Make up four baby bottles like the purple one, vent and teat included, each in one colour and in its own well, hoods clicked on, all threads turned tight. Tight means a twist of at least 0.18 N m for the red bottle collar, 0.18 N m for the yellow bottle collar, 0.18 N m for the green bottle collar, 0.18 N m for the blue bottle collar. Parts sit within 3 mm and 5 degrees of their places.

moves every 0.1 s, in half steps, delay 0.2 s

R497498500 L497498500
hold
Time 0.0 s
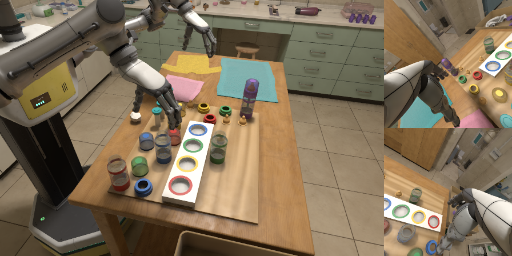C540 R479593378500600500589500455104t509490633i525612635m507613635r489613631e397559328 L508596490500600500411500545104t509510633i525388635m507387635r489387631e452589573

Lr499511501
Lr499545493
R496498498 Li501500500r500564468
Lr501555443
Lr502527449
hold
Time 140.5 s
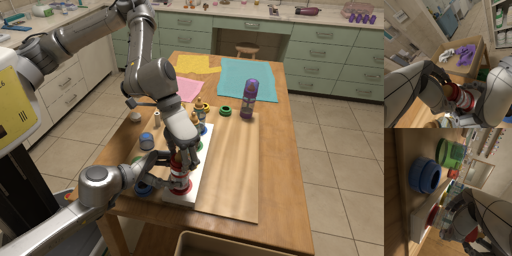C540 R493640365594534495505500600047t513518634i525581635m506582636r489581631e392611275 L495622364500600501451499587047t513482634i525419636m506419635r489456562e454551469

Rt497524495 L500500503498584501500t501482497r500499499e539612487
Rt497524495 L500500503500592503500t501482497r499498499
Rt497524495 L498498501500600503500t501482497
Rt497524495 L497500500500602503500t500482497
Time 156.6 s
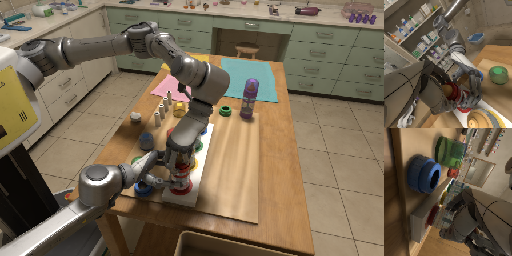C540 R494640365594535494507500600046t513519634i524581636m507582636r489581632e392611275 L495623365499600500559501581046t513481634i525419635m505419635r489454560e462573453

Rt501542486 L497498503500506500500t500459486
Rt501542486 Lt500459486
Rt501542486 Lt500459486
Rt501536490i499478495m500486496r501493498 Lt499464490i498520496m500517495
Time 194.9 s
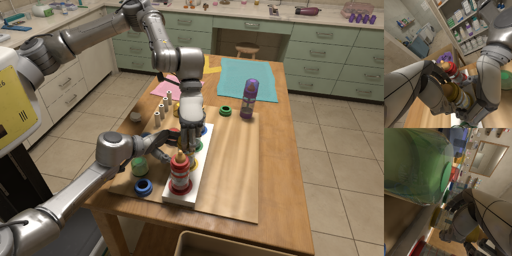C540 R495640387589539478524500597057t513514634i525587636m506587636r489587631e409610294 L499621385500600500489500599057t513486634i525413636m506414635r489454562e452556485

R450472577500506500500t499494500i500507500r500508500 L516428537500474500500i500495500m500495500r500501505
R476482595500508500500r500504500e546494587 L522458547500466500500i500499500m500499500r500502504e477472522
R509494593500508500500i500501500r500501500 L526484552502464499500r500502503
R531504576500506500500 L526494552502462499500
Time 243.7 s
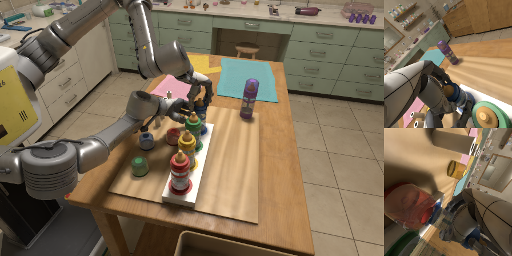C540 R508640431590539480514519597049t513516634i525582635m507580636r488577631e424602338 L510621431500600500427500431047t513484634i525420635m506421635r489453560e444539483

Rt501525496 Lt502475495
Rt501525495 L497500500500514500500t502477496i499510498
Rt501525495 L499500498500552500500t502478496m500512496e487510546
Rt501525495 L500498500500588500500t502479496i499509498
Rt501525495 L497498500499606498500t502479497e469526593
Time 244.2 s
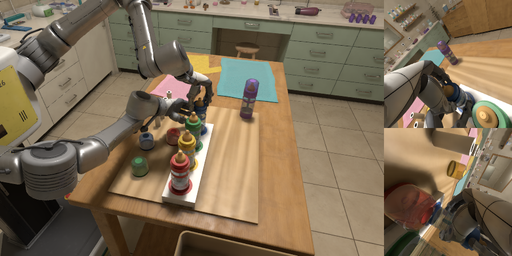C540 R508640430590539480514519597049t513516634i524582635m507580636r488577631e424602338 L510622430500600500422500438047t513484634i525420635m506421635r489453560e442539487

Rt501525495 L497498500499608498500t502480497i499509499
Rt501525495i500487498 L497498497499608498500t502480497
Rt501525495 L499498496499606498500t502480497i499508499m500511496e476520549
Rt500525495 L499496496499594498500t501480497e487514527
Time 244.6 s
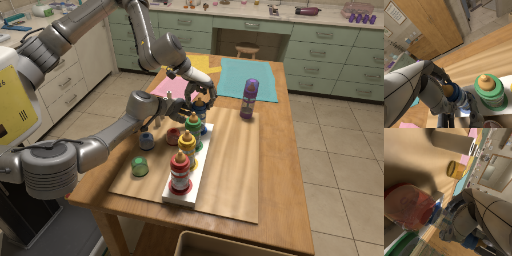C540 R508640431590539480514519597049t513516634i524582635m507580636r488577631e424602338 L510622431499600501400499508047t513484634i526420635m507421635r489453560e436545506

Rt500524496 L499496498499582498500t501481497e500522516
Rt500524496 L499498498498578501500t501481497e513534510
Rt500524495m499491497 L499498498500580500500t501480497e526554506
Rt500524496 L497498497500582500500t501480497e537572500
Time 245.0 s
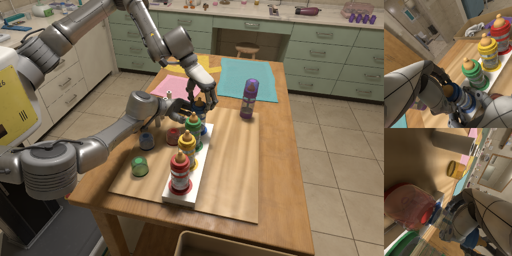C540 R508640431590539480514519597049t513516634i525582635m507580636r488577631e424601338 L511622430500600500427500569047t513484634i526420635m507421635r489453560e434549511

Rt500524496 L496498498500592500500t501480497
Rt500524496 L496498498501602502500t501481497
Rt500524496 L496498495500608503500t501481497
Rt500524495 L496498495500608503500t501481497
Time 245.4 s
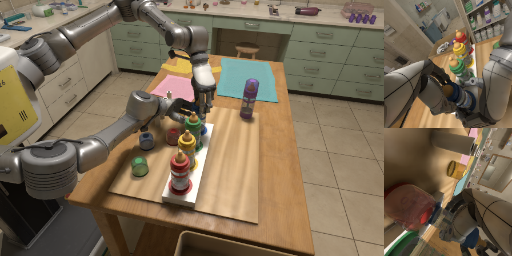C540 R508640431590539480514519597049t513516634i525582635m506580636r488577631e424601338 L511622430501600500483500599047t513484634i526420635m507421635r489453560e442562508

Rt500524495 L495498497501608502500t501481497e568538394
Rt500524495 L495498497503606500500t501481497
Rt500524496 L495498497503574500500t501481497
Rt500524496 L496498498t501481497
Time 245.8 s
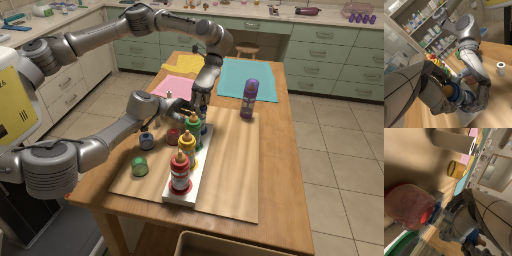C540 R508640431590539479514519597049t513516634i525582635m506580635r488577631e424601338 L510622430501600499558501581047t513484634i526420635m507421635r489453560e455570490

Rt500524496 L496496501503506500500t501481497
Rt500524496 Lt501481497
Rt500525496 Lt501484498i499507499m500510497
Rt500525496 Lt500493500i500503500m500504499
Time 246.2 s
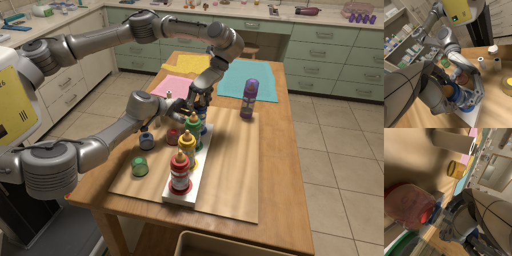C540 R508640431590539479514519597049t513516634i525581635m506580635r488577631e424601338 L510622430500600499575501566047t513484634i526420635m507421635r489453560e456571486

Rt500525496r500497500 L497498500502498499500t500501500i500499500m500499500
Rt500525495 L497498500
Rt500524495 Li500499500m500499500
Rt500525495 Lt500501500i500499500
